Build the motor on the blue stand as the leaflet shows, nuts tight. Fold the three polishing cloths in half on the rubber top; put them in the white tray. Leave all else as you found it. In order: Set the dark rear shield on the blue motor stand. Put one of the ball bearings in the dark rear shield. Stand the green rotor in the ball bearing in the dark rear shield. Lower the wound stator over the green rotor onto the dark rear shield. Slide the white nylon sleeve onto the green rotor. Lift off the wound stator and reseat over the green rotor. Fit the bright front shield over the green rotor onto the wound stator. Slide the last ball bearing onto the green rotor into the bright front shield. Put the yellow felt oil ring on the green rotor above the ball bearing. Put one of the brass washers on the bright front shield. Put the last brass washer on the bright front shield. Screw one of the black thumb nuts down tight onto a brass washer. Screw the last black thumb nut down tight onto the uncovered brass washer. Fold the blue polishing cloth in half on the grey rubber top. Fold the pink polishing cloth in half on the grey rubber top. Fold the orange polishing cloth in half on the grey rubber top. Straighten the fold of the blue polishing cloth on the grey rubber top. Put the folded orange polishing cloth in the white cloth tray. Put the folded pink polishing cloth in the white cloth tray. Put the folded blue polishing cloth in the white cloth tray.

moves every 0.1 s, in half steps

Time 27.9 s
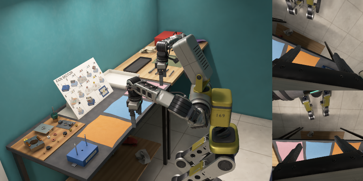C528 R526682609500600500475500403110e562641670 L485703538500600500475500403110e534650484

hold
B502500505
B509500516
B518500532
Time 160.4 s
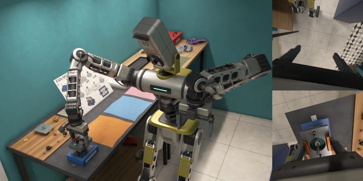C528 R410722520501600501412500547078e413624578 L543663455500600500586500449110e608610486

R500506502
R500508500
R500508500
R500506500
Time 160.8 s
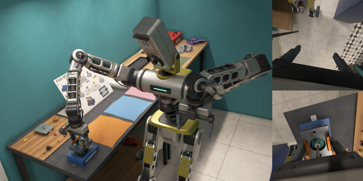C528 R410724520501600501412500547078e413625576 L543663455500600500586500449110e608610486

R500504500
hold
R502498500
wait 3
R500498500
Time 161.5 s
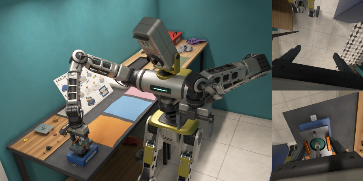C528 R410725520501600501412500547078e413626576 L543663455500600500586500449110e608610486

R500500500
R500502500
R500502500
R500500500
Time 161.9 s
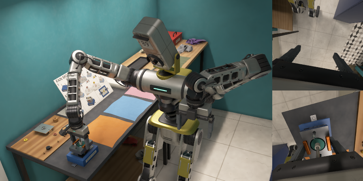C528 R410726520501600501412500547078e412626575 L543663455500600500586500449110e608610486

R500500500
hold
hold
R502502500500500500516
R502500500
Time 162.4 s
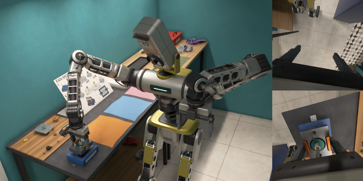C528 R410726520501600501412500547083e412626575 L543663455500600500586500449110e608610486

hold
hold
hold
R500494502
R500486502
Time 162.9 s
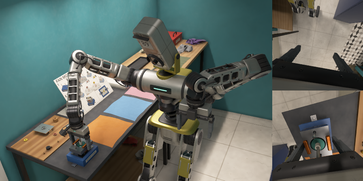C528 R410726520501600501412500547094e412626576 L543663455500600500586500449110e608610486

R500476500
R500468500
R500460500
R500454500
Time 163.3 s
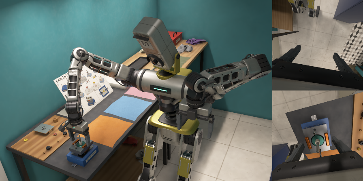C528 R410719520501600501412500547094e414623579 L543663455500600500586500449110e608610486

R500452500498500502500
R500454498
R500460500
R498468500
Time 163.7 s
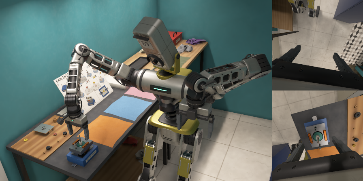C528 R410709520500600500412500547094e416620583 L543663455500600500586500449110e608610486

R500478500
R500488500
R500494500
hold
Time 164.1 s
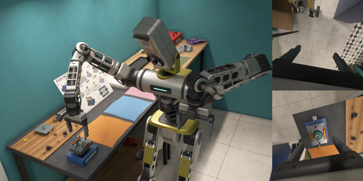C528 R410706520500600500412500547094e416619584 L543663455500600500586500449110e608610486

hold
hold
B500500504
B500500515
B500500523
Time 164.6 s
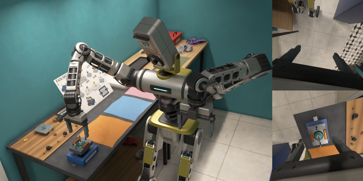C528 R411706518500600500411500546094e416619582 L545662455500600500587500450110e610610487

R500500498 B500500521
B503500510
B514500501
R498500500 B529500498
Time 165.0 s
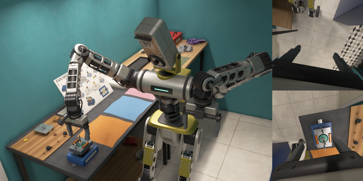C528 R412706512500600500409500542094e414619575 L549662454500600499589500454110e612610488

B541500499
B542500501
B533500501
B516500500
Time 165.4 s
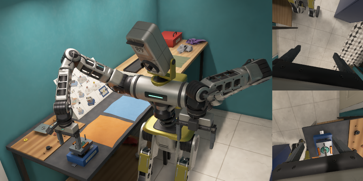C528 R404706496500600500409500542094e407619561 L540663438500600500589500454110e604610473

hold
hold
hold
hold
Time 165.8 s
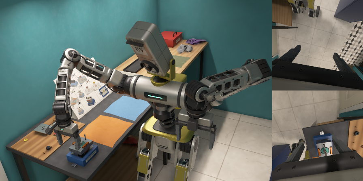C528 R404706496500600500409500542094e406619560 L540662438500600500589500454110e604610473

hold
hold
hold
hold
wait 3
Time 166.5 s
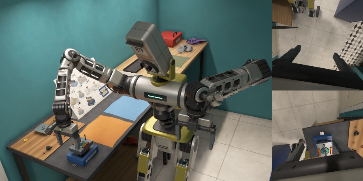C528 R404706496500600500409500542094e406619560 L540663438500600500589500454110e604610473

R491500509500496500500
R482500521500492500500
R471498534500486500500
R462498545500482500500
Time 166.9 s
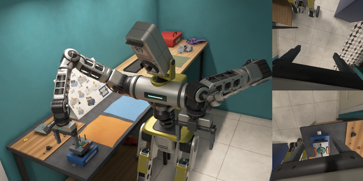C528 R400706500500600500407500537094e405620565 L540663438500600500589500454110e604610473

R451498556500478500500
R445498564500474500500
R440498569500472500500
R438498573502470500500
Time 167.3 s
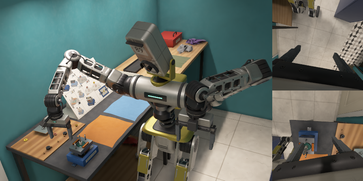C528 R389705513500600499402500519094e403628581 L540663438500600500589500454110e604610473

R440500571502468502500
R444504568502468502500
R451508564502468500500
R455508561502466500500
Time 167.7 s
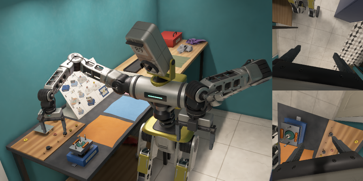C528 R377706528500600500400500494094e403637594 L540663438500600500589500454110e604610473

R457510557502466500500
R461510555500468500500
R462512553500468502500
R462510551500466502500
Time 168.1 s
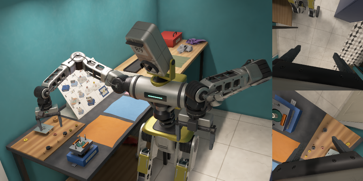C528 R368708540500600499405500469094e406637599 L540663438500600500589500454110e604610473

R464512551502466500500
R464512553502468500500
R464512553500468500500
R464510551500466500500
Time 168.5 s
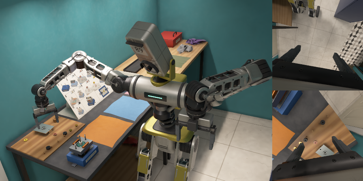C528 R360711552500600500415500447094e408636602 L540663438500600500589500454110e604610473

R464512551500466500500
R464512551502468500500
R464512551502468502500
R464512549500468500500
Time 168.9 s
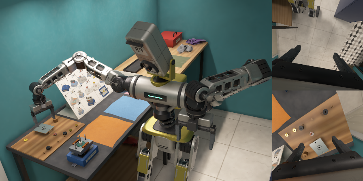C528 R352714563500600500431500427094e408638603 L540663438500600500589500454110e604610473

R466510547500468500500
R468512546500470500500
R469514542500472500500
R471518540500476500500
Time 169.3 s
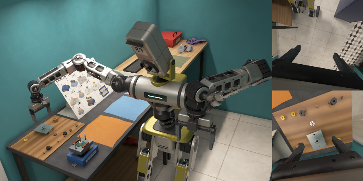C528 R345716573501600499449500414094e407642604 L540663438500600500589500454110e604610473

R475530534502480502500
R480544524502486502500
R487550515
R491548507500498500500
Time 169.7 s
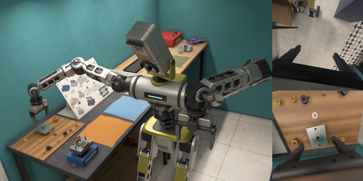C528 R340725578500600500459500409094e405647602 L540663438500600500589500454110e604610473

R494544503
R496540502
R498534502
R500528500
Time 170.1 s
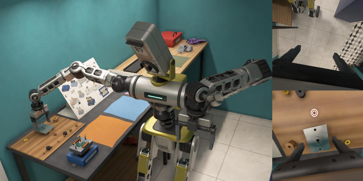C528 R340734579500600500459500409094e403652600 L540663438500600500589500454110e604610473

R500524500
R500518500
R500512500
R500508500
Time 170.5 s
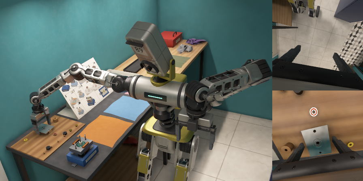C528 R339738579500600500459500409094e402654600 L540663438500600500589500454110e604610473

hold
hold
R500500500
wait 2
R500500500500500500492
hold
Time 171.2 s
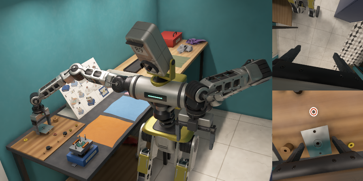C528 R340738579500600500459500409086e402654600 L540663438500600500589500454110e604610473

R500500498
hold
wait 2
R500500500500500500492
hold
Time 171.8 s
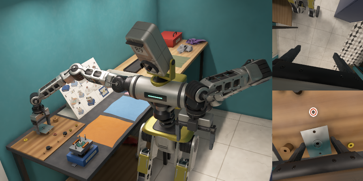C528 R340738579500600500459500409086e402654600 L540663438500600500589500454110e604610473

R500500500500500500492
hold
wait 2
R500492500
R500484500
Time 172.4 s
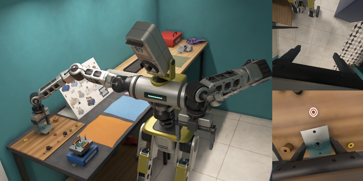C528 R340738579500600500459500409078e402654600 L540663438500600500589500454110e604610473

R500472500
R500464500
R500456500
R500448500
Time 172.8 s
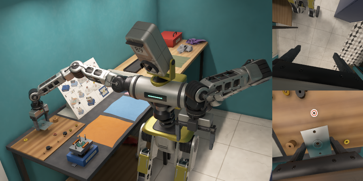C528 R340731579500600500459500409078e403650601 L540663438500600500589500454110e604610473

R504438496500504500500
R509434493500510500500
R517446483500518500500
R526460474500526500500
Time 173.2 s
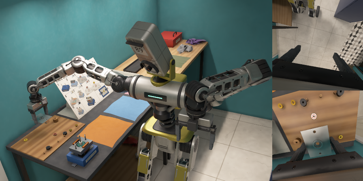C528 R342718577500600500452500412078e406643603 L540663438500600500589500454110e604610473

R531474470500530500500
R531484470500530500500
R531488470498532498500
R531486470498532498500
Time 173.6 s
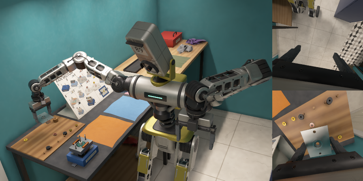C528 R348713570500600500433500426078e409638604 L540663438500600500589500454110e604610473

R531486470500530500500
R531486470500530500500
R531486470500532500500
R531486470500532500500
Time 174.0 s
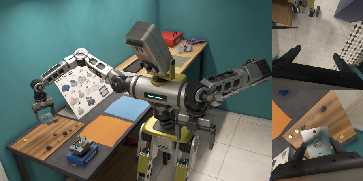C528 R355710564500600500418500443078e411633604 L540663438500600500589500454110e604610473

R531488470500530500500
R531486470498530500500
R531486470498530500500
R531486470500532500500
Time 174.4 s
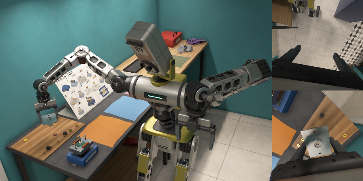C528 R361708558500600500408500461078e412629604 L540663438500600500589500454110e604610473

R531488470500532498500
R531486470500530498500e504490498
R533486471500530500500
R533488469500530500500
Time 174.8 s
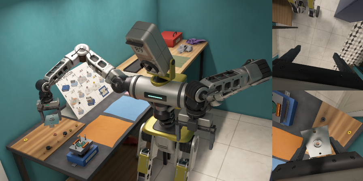C528 R368705551500600500401500487078e413626602 L540662438500600500589500454110e604610473

R537492467500532500500
R541494465500532500500
R545494464498530500500
R547496462498530500500
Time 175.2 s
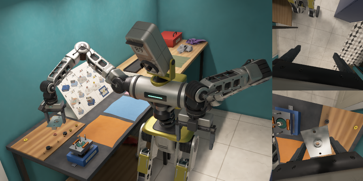C528 R377703543500600500401500510078e414623600 L540663438500600500589500454110e604610473

R547498462500530500500
R545498464500530500500
R543498467500526500500
R538498471500522498500
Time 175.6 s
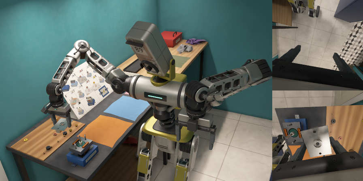C528 R387703535499600500405499532078e414619596 L540663438500600500589500454110e604610473

R532498475498520498500
R526500478498518500500
R522500482500514500500
R517498485500510500500
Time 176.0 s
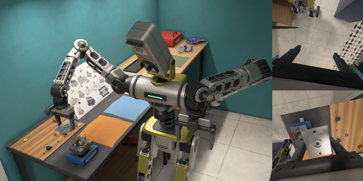C528 R393703530500600500410500544078e414617592 L540663438500600500589500454110e604610473

R513498491500506500500
R508498495500504500500
hold
hold
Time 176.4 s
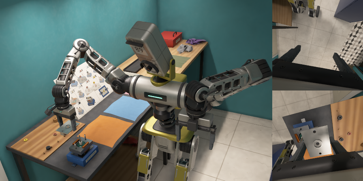C528 R395703529500600500412500547078e414616591 L540663438500600500589500454110e604610473

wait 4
R500500500
hold
R502500498
R506500495
R515500491
R521500490
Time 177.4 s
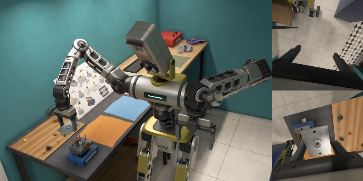C528 R397703528500600500412500547078e414616590 L540663438500600500589500454110e604610473

R525500484
R532500481
R536502479
R538502479
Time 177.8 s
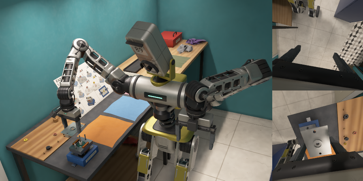C528 R403703524500600500412500547078e414614587 L540663438500600500589500454110e604610473

R534502481e504486476
R530504482
R523510486
R513518493
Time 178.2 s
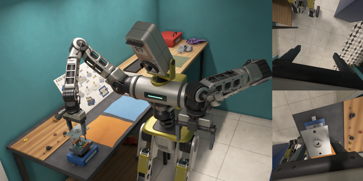C528 R410705520500600500412500547078e414612581 L540663438500600500589500454110e604610473

R504520496
R502516500
R500512500
R500508500
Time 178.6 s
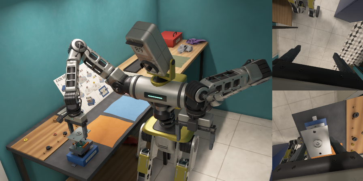C528 R410708520500600500412500547078e413613579 L540662438500600500589500454110e604610473

R500504500
hold
R500500500
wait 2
R500502500
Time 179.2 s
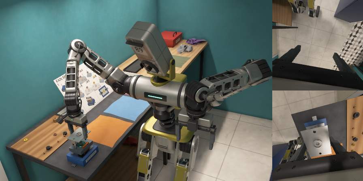C528 R410709520500600500412500547078e412613579 L540663438500600500589500454110e604610473

R500504500
R500506500
R500506500
R500506500
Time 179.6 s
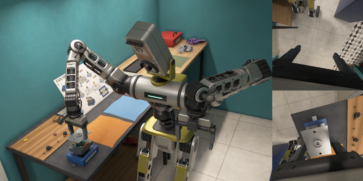C528 R410711520500600500412500547078e412613578 L540663438500600500589500454110e604610473

R500506500
R500506500
R500506500
hold
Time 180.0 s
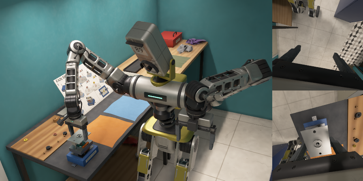C528 R410712520500600500412500547078e411613577 L540663438500600500589500454110e604610473

R502502500
R502502500
hold
hold
R500502500
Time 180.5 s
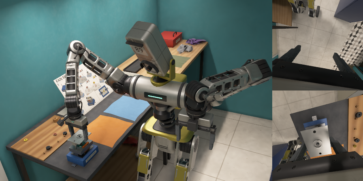C528 R410712520500600500412500547078e411614577 L540663438500600500589500454110e604610473

R500506500
R500508500
R500512500
R500514500
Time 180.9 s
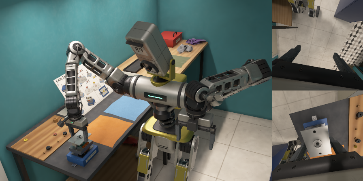C528 R410714520500600500412500547078e411614576 L540663438500600500589500454110e604610473

R500516500
R500514500
R500510500
R500506500
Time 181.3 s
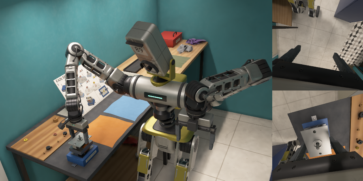C528 R410717520500600500412500547078e409615574 L540663438500600500589500454110e604610473

R500504500
hold
hold
hold
R500502500
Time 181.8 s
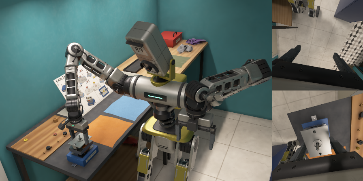C528 R410718520500600500412500547078e409615574 L540663438500600500589500454110e604610473

R500504500
R500506500
R500506500
R500504500
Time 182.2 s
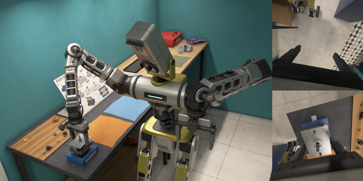C528 R410719520500600500412500547078e409616573 L540662438500600500589500454110e604610473

R500504500
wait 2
R500502500500500500514
hold
R500500500
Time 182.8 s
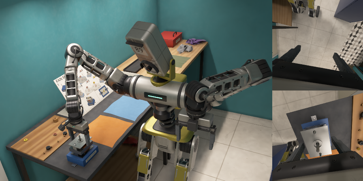C528 R410720520500600500412500547092e409616573 L540663438500600500589500454110e604610473

hold
hold
hold
R500494500
R500486500
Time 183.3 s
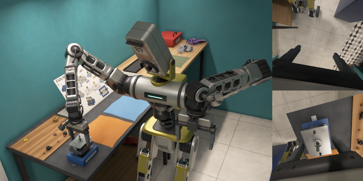C528 R410719520500600500412500547092e409616573 L540663438500600500589500454110e604610473

R500478500
R500472500
R500466500
R500462500
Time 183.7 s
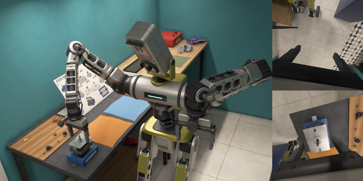C528 R410713520500600500412500547092e411614577 L540663438500600500589500454110e604610473

R500466500
R500474500
R500482500
R500488500
